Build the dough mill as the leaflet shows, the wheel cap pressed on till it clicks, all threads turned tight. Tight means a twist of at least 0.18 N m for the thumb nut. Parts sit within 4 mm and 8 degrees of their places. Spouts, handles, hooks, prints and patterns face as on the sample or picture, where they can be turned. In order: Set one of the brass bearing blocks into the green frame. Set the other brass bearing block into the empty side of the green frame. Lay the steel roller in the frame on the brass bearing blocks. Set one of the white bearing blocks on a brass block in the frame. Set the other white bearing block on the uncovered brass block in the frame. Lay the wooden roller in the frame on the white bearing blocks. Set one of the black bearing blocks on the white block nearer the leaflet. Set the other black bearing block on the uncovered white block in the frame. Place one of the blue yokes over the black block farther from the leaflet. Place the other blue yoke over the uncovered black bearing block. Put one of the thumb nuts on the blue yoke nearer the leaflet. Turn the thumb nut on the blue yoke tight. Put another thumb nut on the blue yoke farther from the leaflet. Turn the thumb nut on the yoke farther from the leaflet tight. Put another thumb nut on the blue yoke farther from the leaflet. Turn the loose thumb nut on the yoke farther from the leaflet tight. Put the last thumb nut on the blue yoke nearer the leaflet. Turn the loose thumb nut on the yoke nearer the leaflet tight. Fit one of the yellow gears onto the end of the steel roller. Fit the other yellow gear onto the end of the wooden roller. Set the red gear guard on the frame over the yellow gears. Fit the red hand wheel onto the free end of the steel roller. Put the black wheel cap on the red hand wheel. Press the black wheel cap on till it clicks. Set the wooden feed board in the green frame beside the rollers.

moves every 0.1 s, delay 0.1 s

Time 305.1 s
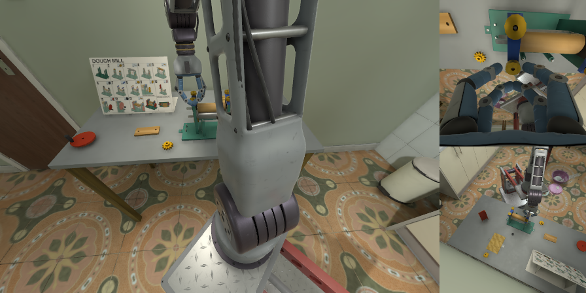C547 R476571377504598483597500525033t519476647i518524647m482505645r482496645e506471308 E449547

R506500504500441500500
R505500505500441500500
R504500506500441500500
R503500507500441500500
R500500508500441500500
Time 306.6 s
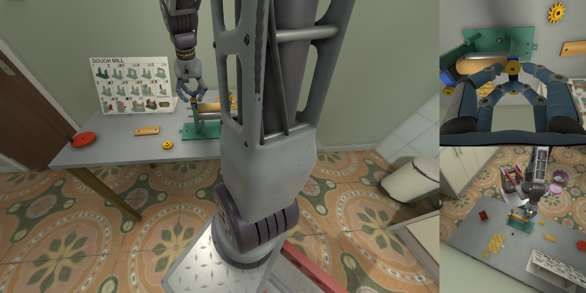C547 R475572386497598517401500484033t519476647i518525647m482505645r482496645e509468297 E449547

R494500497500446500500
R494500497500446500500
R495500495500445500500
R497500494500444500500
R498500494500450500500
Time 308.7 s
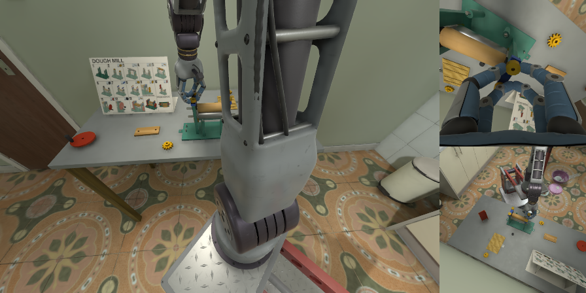C547 R474572385492599515413500452018t519484646i518518646m482505645r482496645e510468298 E449547

R507499501500554500500
R506499499500554500500
R506499498500555500500
R506500497500557500500
R506500496500559500500
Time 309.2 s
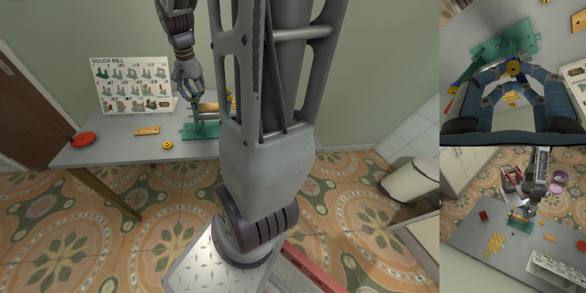C547 R478572385508598516410500543018t519484646i518518646m482505645r482496645e508469298 E449547

R505499495500559500500
R503499494500559500500
R502500493500559501500
R500500493500560501500
R499500493500560500500
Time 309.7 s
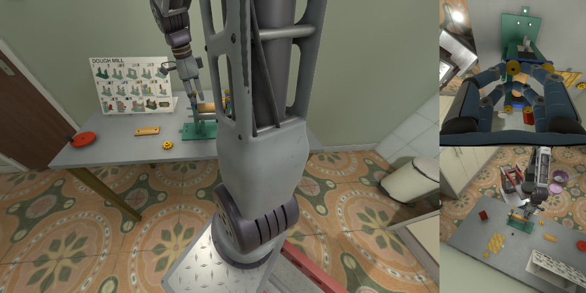C547 R480572382517599502490500599018t519484646i518518646m482505645r482496645e506470303 E449547

R498499493500560500500
R496500494500559500500
R495500495500559500500
R494499496500559500500
R493499497500560501500
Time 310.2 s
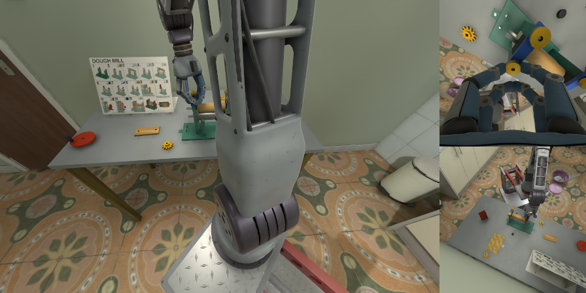C547 R478572378511598486580500559018t519484646i518518646m482505645r482496645e505471308 E449547

R493499499500560501500
R493499500500559500500
R493499502500559500500
R493499503500559500500
R494499504500559500500
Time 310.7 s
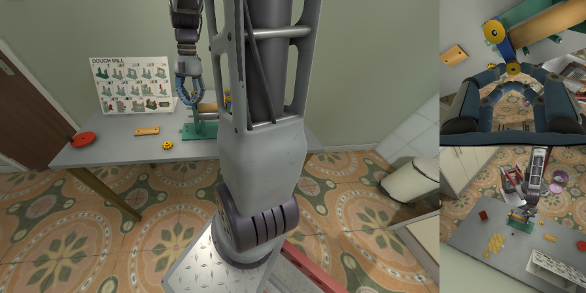C547 R474572378493598484592500461018t519484646i518518646m482505645r482496645e507471308 E449547

R495499506500559500500
R497499505501551500500
R498499503501530500500
hold
hold
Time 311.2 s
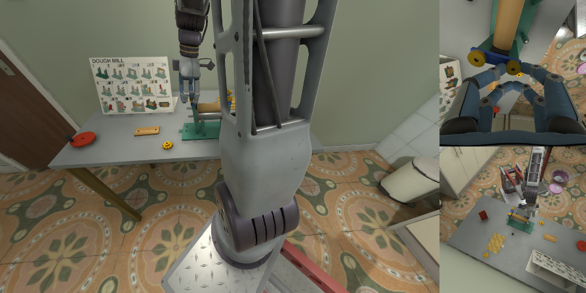C547 R471572380484598493539500408018t518484646i518518646m482505645r482496645e509470304 E449547

Rt501521489i500465481
Rt500488500i500508500
Rt500482499i500510499
Rt500482499
Rt500495500i500508500
Rt500506501i500501501
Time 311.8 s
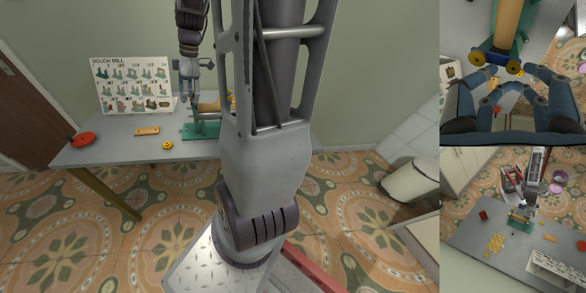C547 R471571380484598494538500408045t518466645i518527645m482505645r482496645e509470304 E449547

Rt500509501i500497501
hold
hold
hold
hold
R502500498500479500500
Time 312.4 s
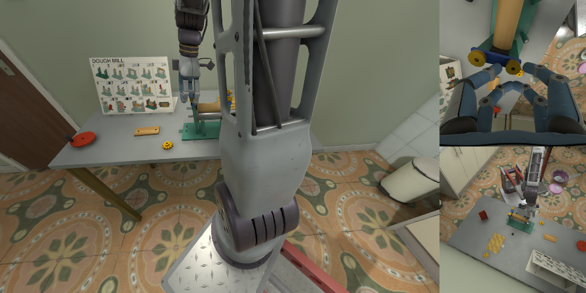C547 R471571380484598494538500408034t518475646i518525646m482505645r482496645e509470304 E449547

R503500495500458500500
R504501495500447500500
R505500495500446500500
R506500497500446499500
R506500498500446500500
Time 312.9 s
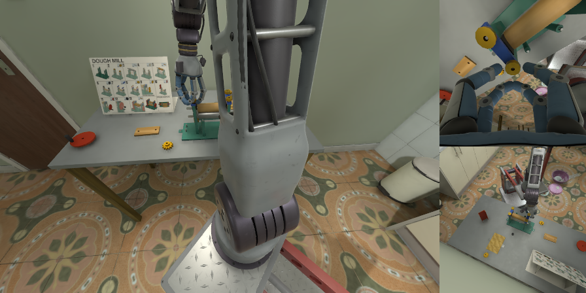C547 R474572378492598485591500458034t518475646i518525646m482505645r482496645e507471307 E449547

R506500499499446500500
R507500500499446500500
R507500502500446500500
R507500503500446500500
R505500504500446500500
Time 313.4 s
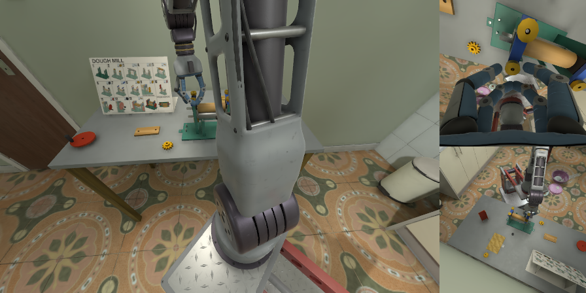C547 R477572378508598484587500549034t518475646i518525646m482505645r482496645e505472308 E449547

R504500504500449500500
R503500503500467500500
hold
R500500500500498500500
hold
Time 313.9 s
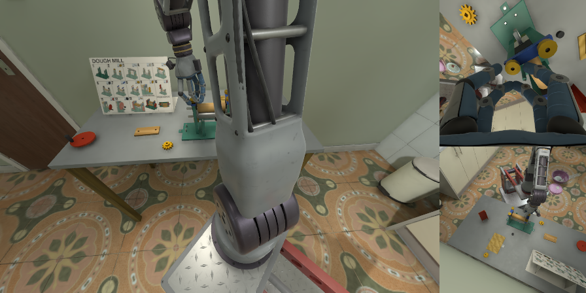C547 R479572379516598491546500589034t518475646i518525646m482505645r482496645e505471307 E449547

hold
Ri500499500m500475485r500524486
Rt501504500i500496500m500501501r500499501
Rm500501501r500499501
Rt500504501i500496501m500501501r500499501
Rt500504501i500496501
R500500500500504500500t500504500i500495500
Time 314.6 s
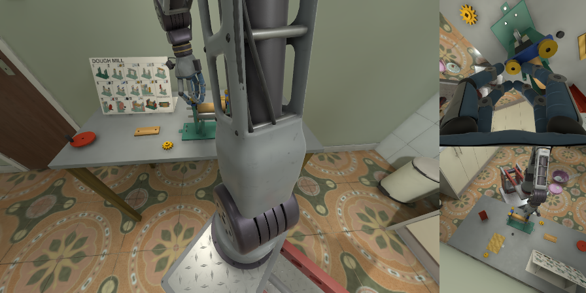C547 R479571379515598492546500589026t519479646i518521647m482507647r482493647e505471307 E449547

R498501498500523500500t500506500i500497500
R496501496500545500500t500507497i500489496m500490495r500509495
R494501495500557500500t500520491i500471486m500473483r500527483
R494500497500556500500t500531483i500456473m500460469r500540469
R496500498500537500500t501533481i500454470m500458465r500542466
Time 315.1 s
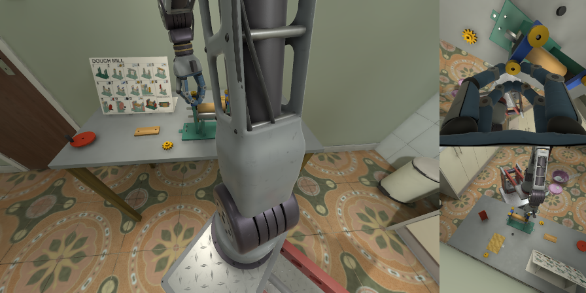C547 R478572378509598485583500555020t518483646i518519646m482505646r482495646e505471308 E449547

R498500499500516500500
hold
Rt502532481m500458466
Rt501513493i500473487m500474483r500525484
Rt500481499i500510500m500509500r500491500
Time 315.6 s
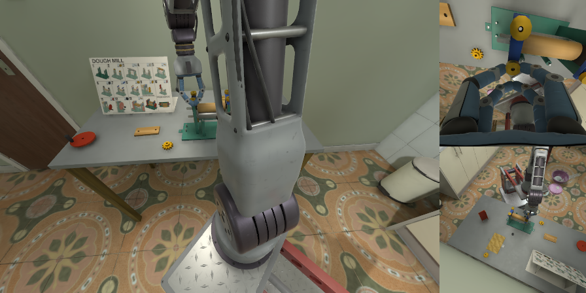C547 R476572377504598483597500526018t517484646i518518646m482505645r482496645e505471308 E449547

Ri500509499r500491500
Rt500480499i500509498m500510500r500489500
Rt500497501i500510500m500513502r500487502
Rt501506502i500504502m500513502r500486502
Rt501508501i500501502m500512501r500488501
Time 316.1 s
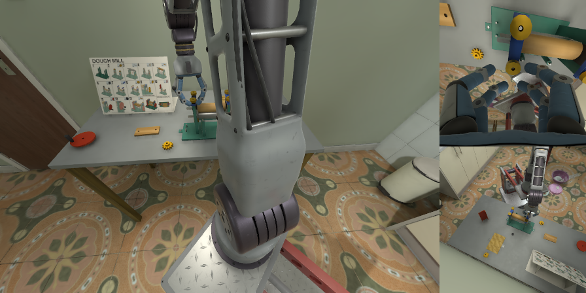C547 R476572377504598483597500525048t517465646i518529645m482518646r482482646e506471308 E449547

Rt501505500i500498501
hold
hold
R500487500499498500500t500498500i500502500m500503500r500497500
R498475499498493501500t500494500i500506500m500507500r500494500
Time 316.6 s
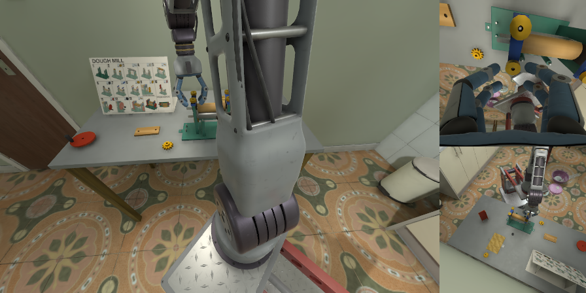C547 R476571377504598483597500525040t518472646i518528646m482528647r482472646e506471308 E449547

R489471494495478504500t500491500i500509500m500509500r500491500
R479478489492463506500i500508500m500508500r500492500
R472490485489454508500
R470501484488453510500
R470509484488454511500
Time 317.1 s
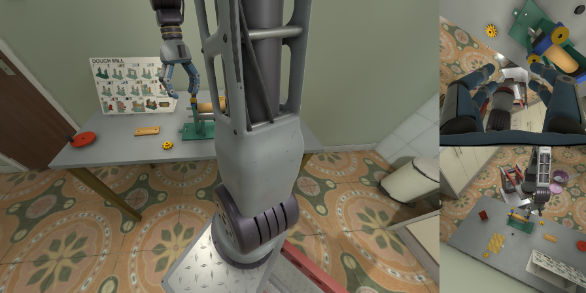C547 R468561372507596474570514570059t518463646i518538646m482537647r482463646e504472308 E449547

R473512485488454513500
R476516487487455514500
R479520489487455516500
R481523490487456517500
R484525492486456518500
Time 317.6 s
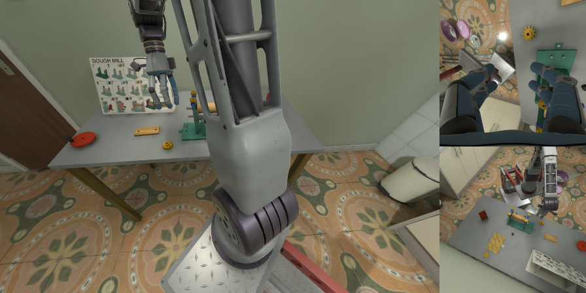C547 R455569365511591460494540591059t518462646i518538646m482538647r482462646e495476315 E449547

R486527494486457519500
R488529495486458521500
R490530495486459522500
R491532495485459523500
R491533495485459524500
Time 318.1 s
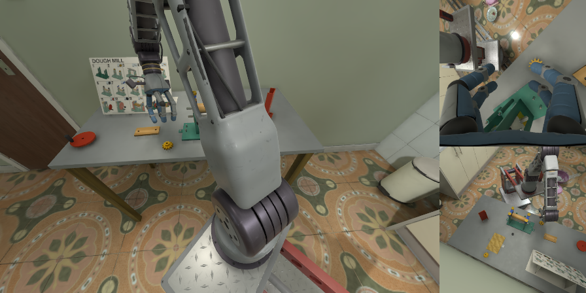C547 R449583362514584448423542548059t518462646i518538646m482538647r482462646e486483325 E449547

R491535496484460525500
R491539496484462526500
R492541496485466526500
R495536497490476519500
R498526499495487510500
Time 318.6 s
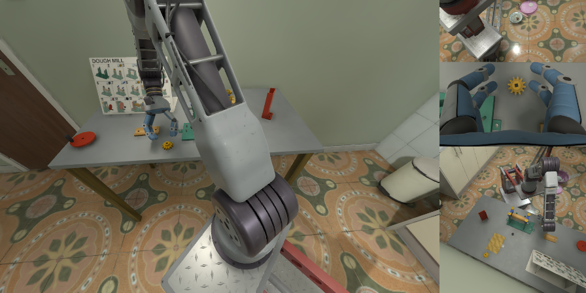C547 R445601359517575436402505480059t518462646i518538646m482538647r482462646e477495338 E449547

R500514500498495504500
hold
hold
hold
hold
R500505500500501500500t500501500i500498500m500498500r500502500
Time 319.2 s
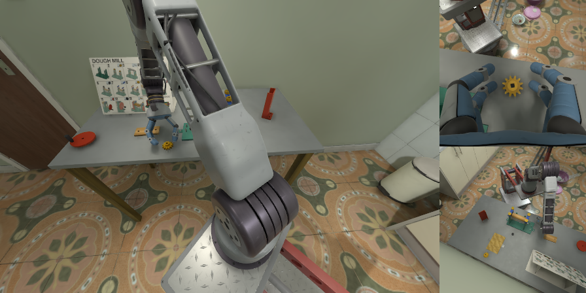C547 R444607359517574435404499473059t518462646i518538646m482538647r482462646e474499341 E449547

R501510500500502500500t500505500i500495500m500495500r500505500
R501513500
R500512500t500505500i500495500m500495500r500505500
R500510500500501500500t500504500i500495500m500495500r500505500
R500506500t500504500i500495500m500495500r500505500
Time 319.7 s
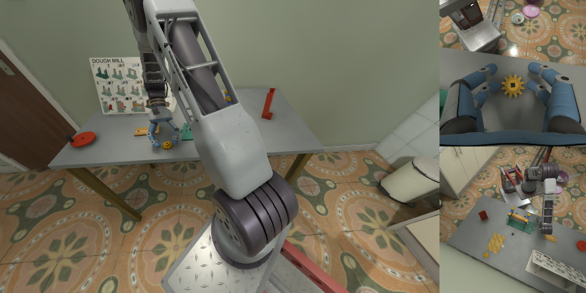C547 R445611359516574435403499475050t518467646i518533646m482533647r482467646e474501343 E449547

Rt500504500i500495500m500495500r500505500
Rt500504500i500495500m500495500r500505500
Rt500504500i500495500m500495500
Rt500504500i500495500m500499500r500499500
R500501500t500504500i500495500r500499500
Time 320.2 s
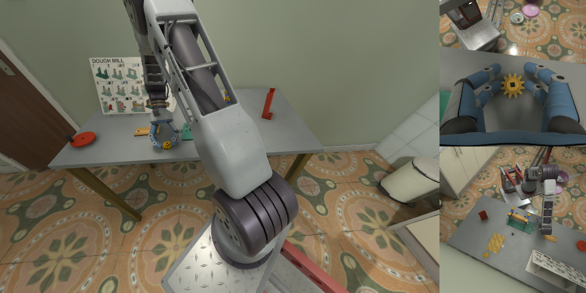C547 R445612359516574435403499476036t518474646i518526646m482528647r482471647e473502343 E449547

Rt500504500i500495500m500500499
Rt500504500i500495500
Rt500504500i500495500
Rt500504500i500495500
Rt500504500i500495500m500500501
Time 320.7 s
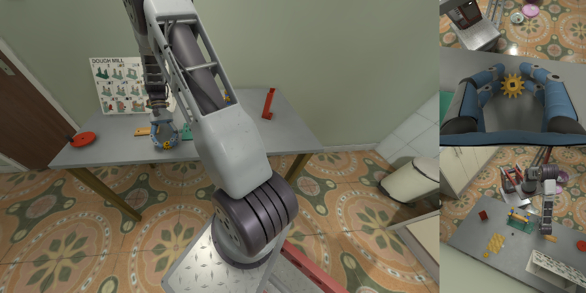C547 R445612359516574435403499476022t518480646i518519646m482528646r482471647e473502343 E449547

Rt500504500i500495500
Rt500504500i500495500
Rt500504501i500495500
Rt500504501i500495500
Rt500505500i500495500
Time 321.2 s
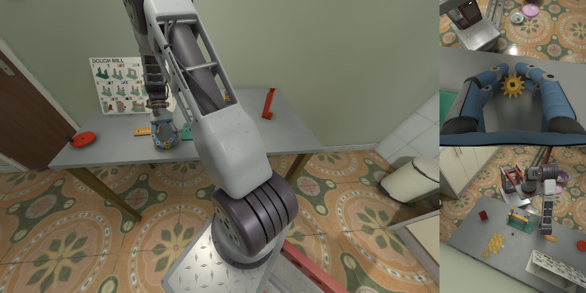C547 R445612359516574435403499476008t518487646i518511647m482528647r482471647e473502343 E449547

Rt500506500i500495500
Rt500506500i500496500
Rt500501499i500499499m500497499r500502499
Rt500508495i500487493m500485495r500514496
Rt500502498i500495497m500493498r500506499
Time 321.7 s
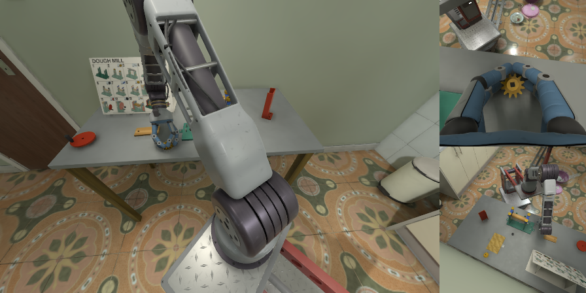C547 R445612359515574435403499476000t518493647i518507647m482528647r482471646e473502343 E449547

Rt500505498i500491496m500490498r500510498
Rt500502500i500496499m500496500r500504500
Rt500502499
hold
Ri500496498m500495499
Rt500502499i500497498
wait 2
R500494500502502497500
R500487500505504492500
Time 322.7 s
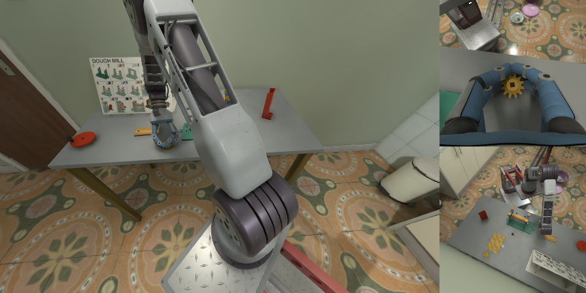C547 R445612359516574435403500476000t518493646i518506646m482526647r482472646e473502343 E449547

R500480504512510484500r500505499
R500479508518516476500i500496499
R500482513523520473500
R501489517524521473500
R501493519526522475500
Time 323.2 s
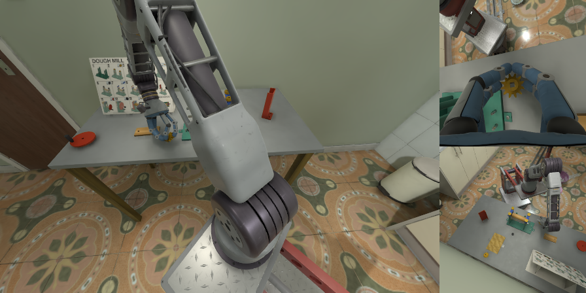C547 R445604364529582451407536505000t518493646i518506646m482526647r482471646e473496336 E449547

R501495519527522476500
R501496518528522478500
R502498518529522479500
R502497517531522481500
R502498517532521482500
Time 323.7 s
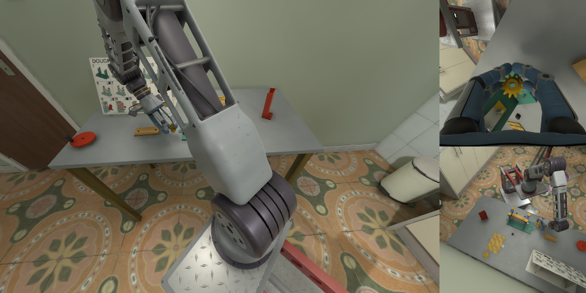C547 R447602374549584477438553559000t518492646i518505646m482526647r482471646e469495332 E449547

R502498518533521484500
R503499519534521485500
R506498520535520487500i500497498
R509498519535518489500
R515499514532516492500
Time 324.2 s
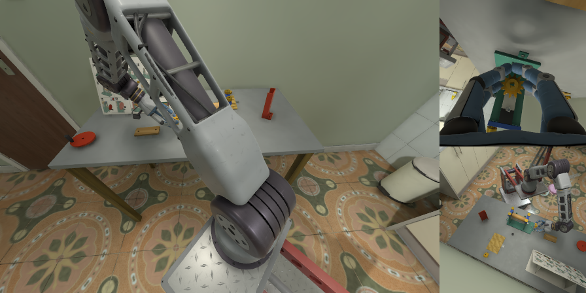C547 R449600384567574503478516596000t518493646i518505646m482526647r482471646e463498330 E449547

R520500509527512494500
R519500505516507496500i500496499
R514500502
hold
R503499500500500500500
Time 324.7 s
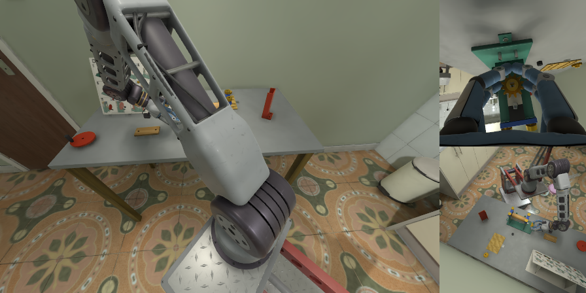C547 R458600388574566515492487599000t518493646i518505646m482526647r482471646e463498330 E449547

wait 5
Ri500497498
hold
hold
hold
hold
R501500500i500496499
R503500501
R504500501
R505500500
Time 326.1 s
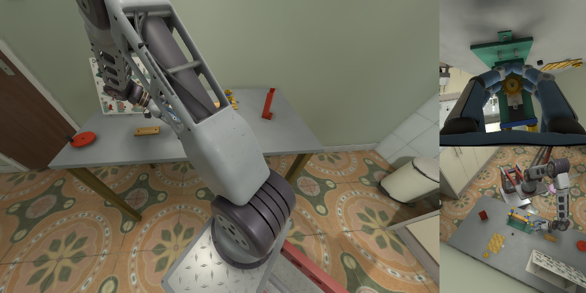C547 R458600388574566515492487599000t518493646i518506646m482526647r482471646e464497330 E449547

R505500500
R505500500
R504500501
hold
hold
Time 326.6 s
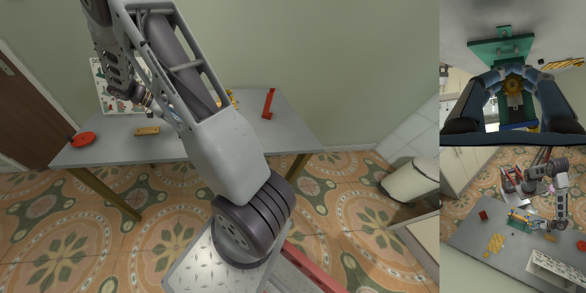C547 R461600388574566515492487599000t518493646i518505646m482526647r482471646e465496330 E449547

hold
hold
Ri500497498
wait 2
R504500500
R507500500i500496499
R510500501
R509500501
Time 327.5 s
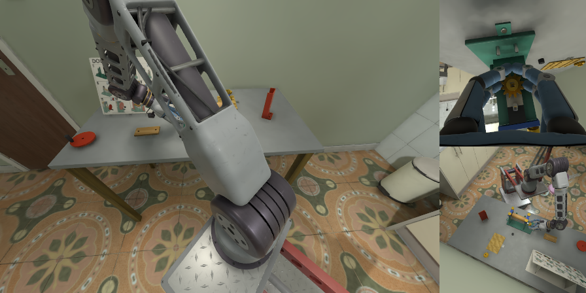C547 R462600389574566515492487599000t518493646i518506646m482526647r482471646e466496330 E449547

R508500501
R505500500
R503500500
hold
hold
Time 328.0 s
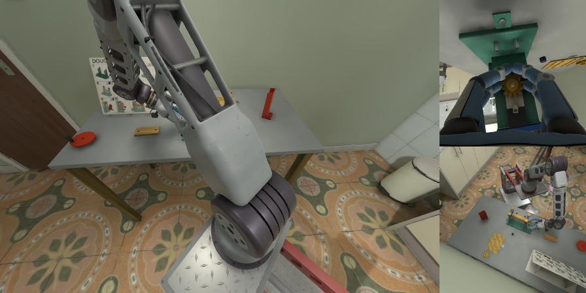C547 R465600389574566515492487599000t518493646i518505646m482526647r482471646e467495330 E449547

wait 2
Ri500497498
Rt500491500i500509500m500507500r500492500
Rt500482501m500514500r500485500
Rt500480501i500511501m500515500r500485500
Rt500479500i500512501r500493500
Ri500512501m500502500r500501500
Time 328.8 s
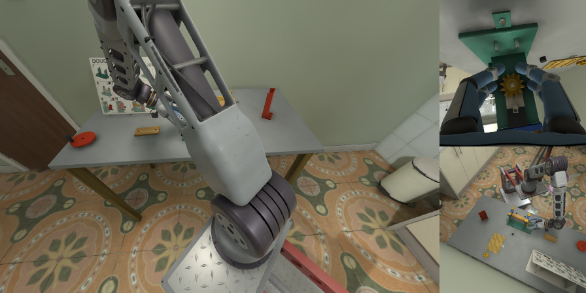C547 R466600389574566515492487599021t518476647i518514646m482537647r482460647e467495330 E449547

Ri500513501m500498500r500504500
Ri500513500m500497500r500504500
Ri500513499
hold
Ri500505500
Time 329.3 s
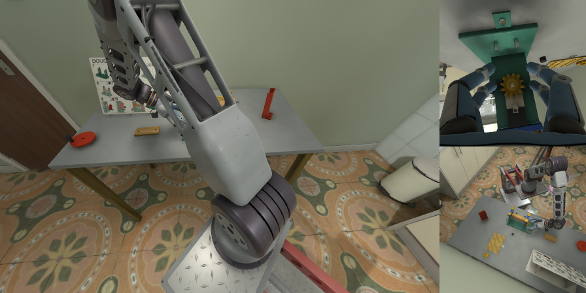C547 R466600389574566515492487599054t518463646i518533647m482539647r482461647e467495330 E449547

hold
hold
R488500499t500499500
R476500500501501500500
R470499511508505504500
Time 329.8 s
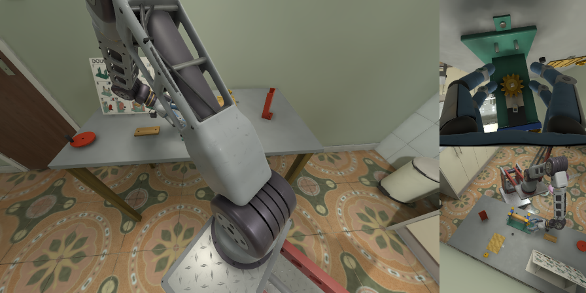C547 R463600389574566515492487599060t518462646i518538647m482538647r482462647e467495330 E449547

R476497526516509510500
R491494541523513515500
R506493551527515517500
R516493556529518520500
R518493556530519523500
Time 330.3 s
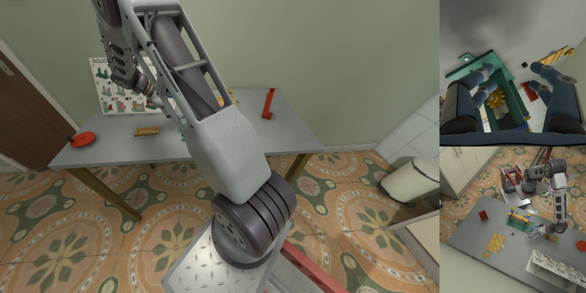C547 R457598406563573525517455588060t518462646i518538647m482538647r482462647e467497333 E449547

R520493555530521526500
R521494553529522528500
R522494553528523529500
R524495553527523530500
R526497552524522531500
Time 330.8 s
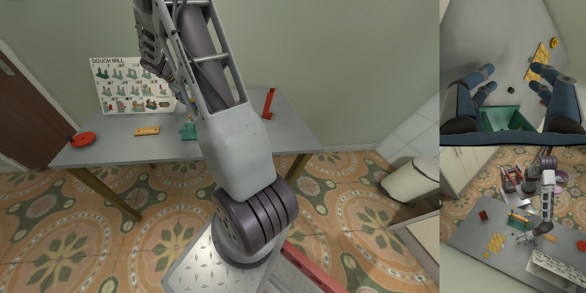C547 R466595435540580544570442542060t518462646i518538647m482538647r482462647e480494338 E449547

R529498551522521532500
R531498550520520531500
R532500549517519530500
R534501548514517528500
R536502547511514524500
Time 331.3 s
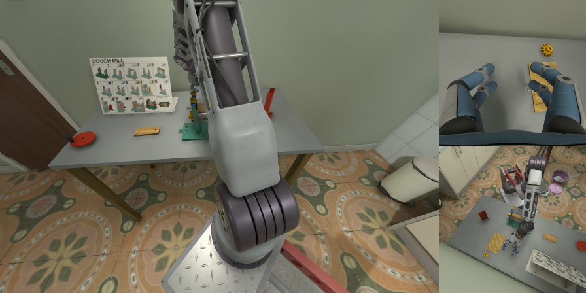C547 R480594461517577561598481496060t518462646i518538647m482538647r482462647e493495346 E449547

R539503545507508515500
R542504542
R546506536
R549509529
R550516523
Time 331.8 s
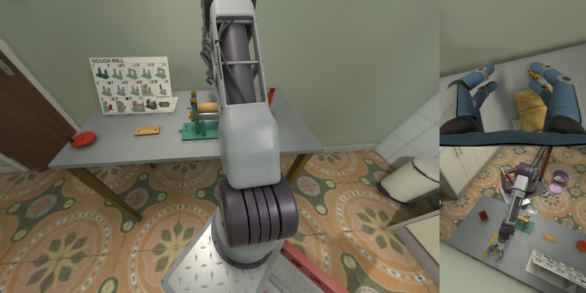C547 R501596482510575566599500486060t518462646i518538647m482538647r482462647e505503357 E449547

R546521519
R531523513
R516520508
R505513503
hold
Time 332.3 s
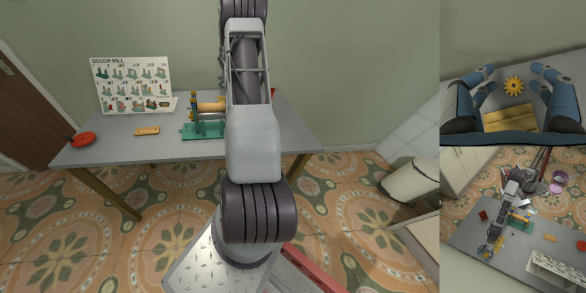C547 R517606489509575566599500486060t518462646i518538647m482538647r482462647e514512365 E449547

hold
hold
hold
R499505500500501500500t500503500i500496500m500496500r500503500
R499510500t500505500i500495500m500495500r500505500
R500514500500501500500t500505500i500495500m500495500r500505500
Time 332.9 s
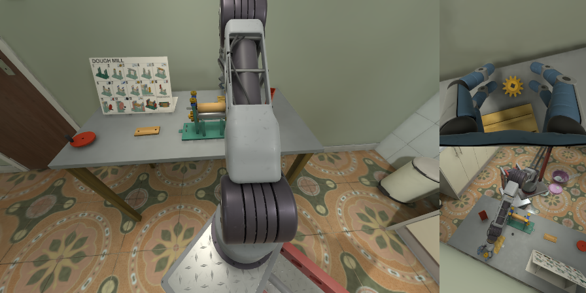C547 R517607489510574566599500486059t518462647i518537647m482537647r482462647e514513366 E449547

R500512500500501500500t500505500i500495500m500495500r500505500
R500510500t500505500i500495500m500495500r500505500
R500505500t500505500i500495500m500495500r500505500
R500502500t500505500i500494500m500495500r500505500
R500501500t500505500i500494500m500495500r500505500
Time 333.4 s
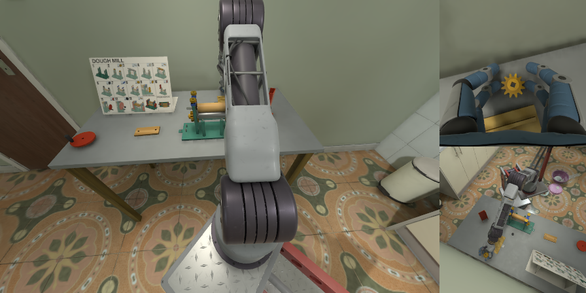C547 R517612489511574566599500484043t518471647i518530647m482530647r482470647e514516368 E449547

Rt500505500i500494500m500499500r500501500
Rt500505500i500494500
Rt500505500i500494500
Rt500505500i500494500
Rt500505500i500494500
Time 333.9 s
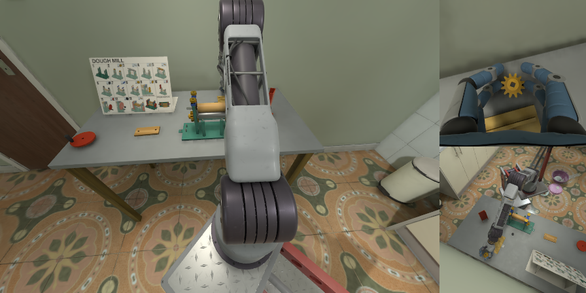C547 R517612489511574566599500484026t518479647i518521647m482528647r482471647e514516368 E449547

Rt500505500i500494500
Rt500505500i500494500
Rt500505500i500494500
Rt500505500i500494500
Rt500505500i500494500
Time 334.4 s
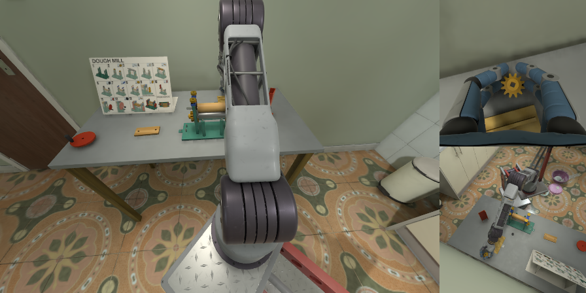C547 R517612489511574566599500484009t518487647i518512647m482528647r482471647e514516368 E449547

Rt500505500i500494500
Rt500505500
Rt500501500i500497499m500498500r500502500
Rt500508496i500486493m500485496r500515496
Rt500502498i500494497m500493499r500506499
Rm500495499r500505499
